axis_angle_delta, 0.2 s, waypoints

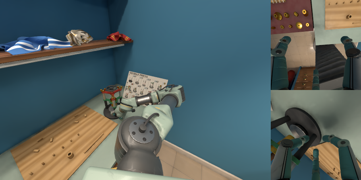R 227 -611 62, 42 -39 -82, 29 91 -28, 44, tips 0 -30 147, 26 15 147, -27 15 146. L 451 -29 325, 0 0 -100, 0 -100 0, 142, tips 0 82 147, 71 -41 147, -71 -41 147. Base. Head -84 32. Camera 33 -92 635, 9 -84 -53, -99 -10 0

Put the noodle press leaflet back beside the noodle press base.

right position: 1.3 -1.2 0.0; rotation: -0.01 0.14 0.99 0.1; thumb: 0.0 0.0 0.0; index: 0.0 0.0 0.0; middle: 0.0 0.1 0.0
left position: 0.0 0.0 0.0; rotation: 1.00 0.05 0.02 0.1
base: 0.0 0.0 0.0
